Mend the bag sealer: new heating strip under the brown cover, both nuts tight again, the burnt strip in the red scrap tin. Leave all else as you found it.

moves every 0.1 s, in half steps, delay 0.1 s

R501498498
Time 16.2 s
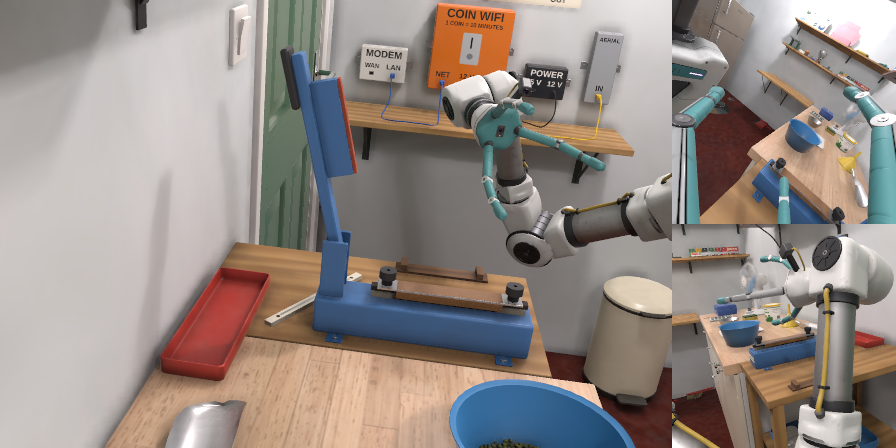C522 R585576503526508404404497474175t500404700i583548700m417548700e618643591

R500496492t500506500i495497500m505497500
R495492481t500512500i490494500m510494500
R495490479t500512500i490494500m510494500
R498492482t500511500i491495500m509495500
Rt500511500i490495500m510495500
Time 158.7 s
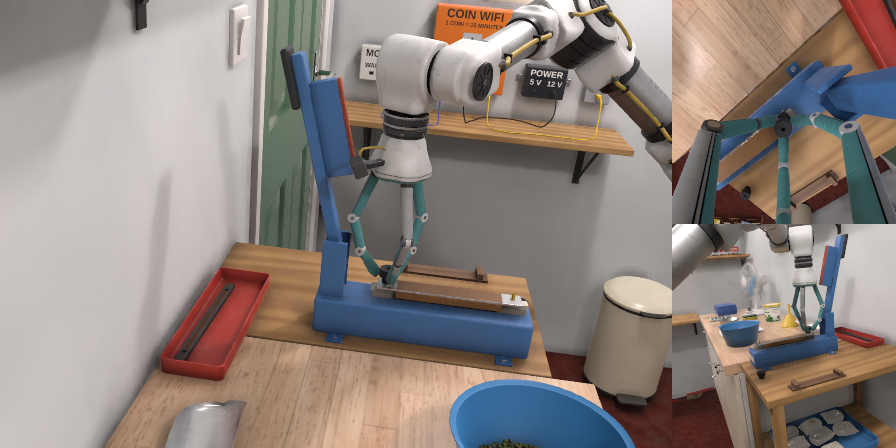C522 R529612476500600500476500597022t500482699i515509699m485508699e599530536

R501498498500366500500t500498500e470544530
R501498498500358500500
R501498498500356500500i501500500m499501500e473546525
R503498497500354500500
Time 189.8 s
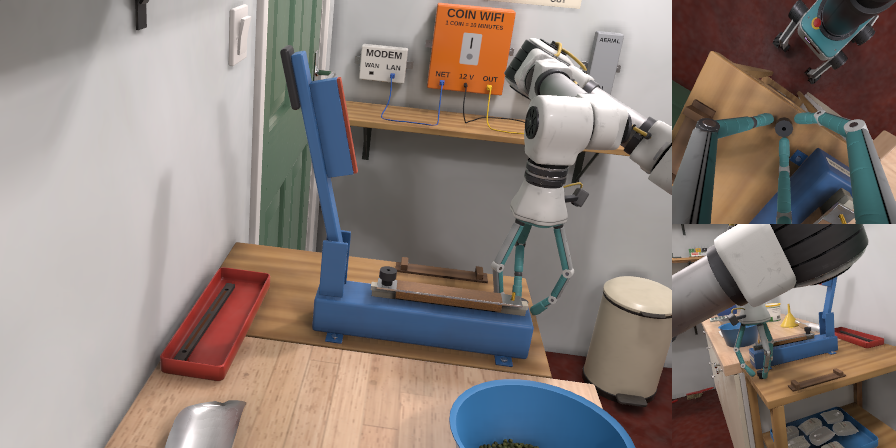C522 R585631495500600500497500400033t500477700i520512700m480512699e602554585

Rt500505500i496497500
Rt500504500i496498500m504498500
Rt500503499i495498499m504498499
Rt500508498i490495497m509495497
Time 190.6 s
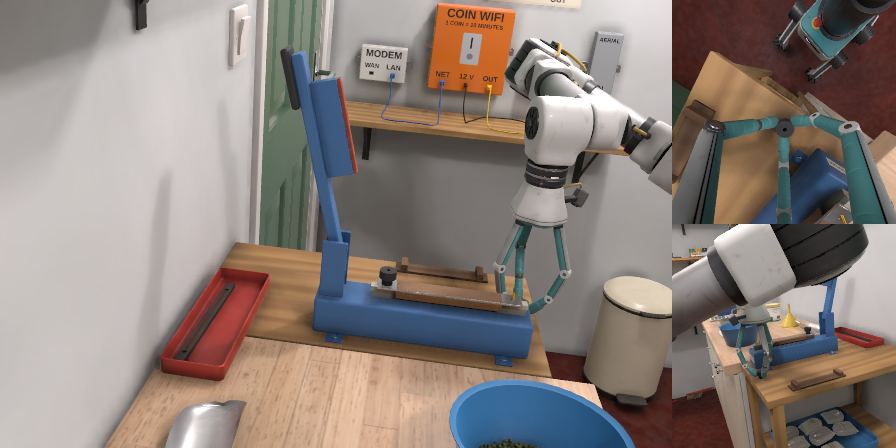C522 R585631495500600500497500400019t500485699i514509699m486508699e602554585

Rt500506498i490493496m509496497
hold
hold
R501486498i491494497
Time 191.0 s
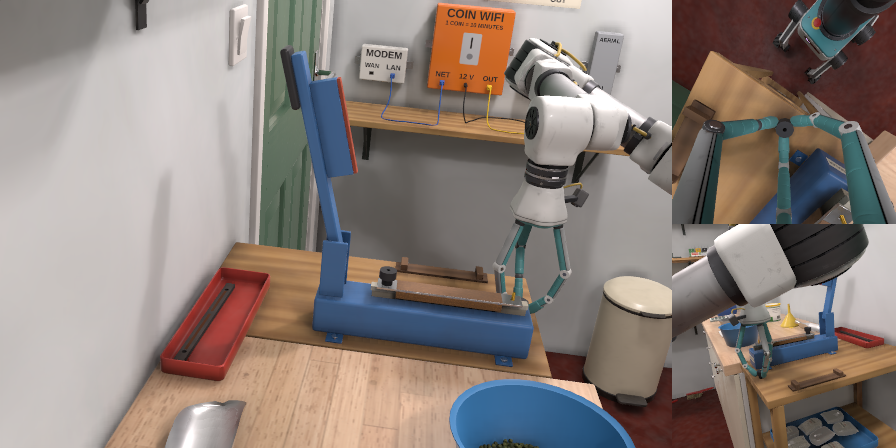C522 R585631495500600500497500400019t500485699i514508699m486508699e602554585

R501474498500492502500
R501460498500458502500
R501452498500420500500i489493496m510495496e501504504
R501446498500390500500
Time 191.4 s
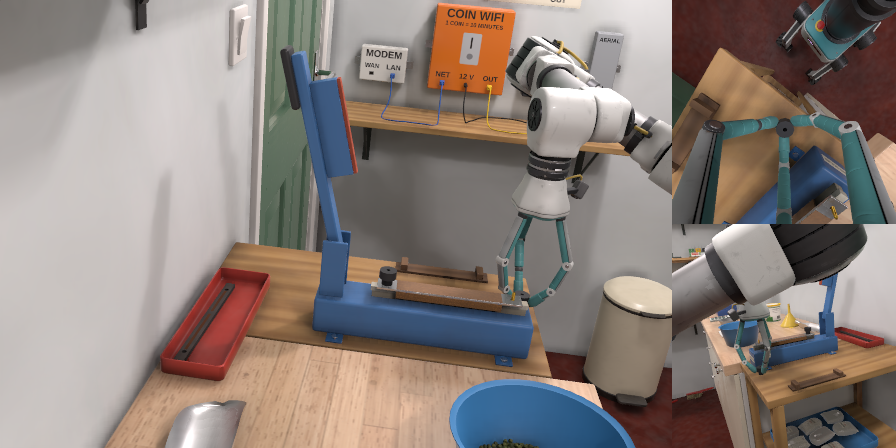C522 R585627495499600500508500400019t500485699i514508699m486508699e602554585

R501444498502374500500
R501444496502370500500t500507498i488493495m511495496
R500448492502368500500e482526492
R495452487500368500500e478528485
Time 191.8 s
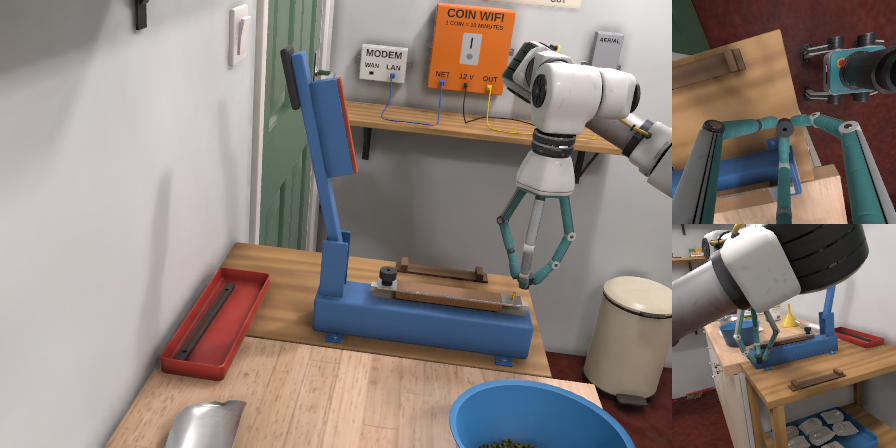C522 R585618495500600500576500435019t500484699i514508699m486508699e600557584

R494456481500366500500e483510481
R489462472500366500500e482504473
R484468467500368500500e491480471
R481474455500368500500e481492463
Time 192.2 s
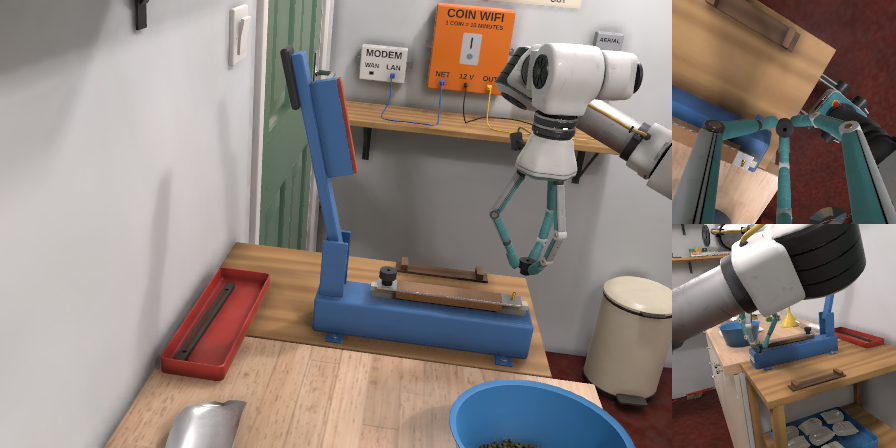C522 R583611492500600500600500503019t500484699i514508699m486508699e597557580

R476482450500368502500e484482457
R472486443500366502500e472502449
R469488439500368502500e466514442
R471490435500370500500e458532436
